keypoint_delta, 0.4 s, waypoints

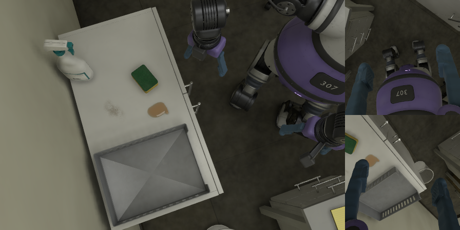R 96 747 323, 9 99 -10, 84 -13 -52, 100. L 351 735 99, 0 100 0, -90 0 44, 100. Camera 1046, 0 98 22, 100 0 0

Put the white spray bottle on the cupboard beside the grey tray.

R463538471598513439510415397 L500500500
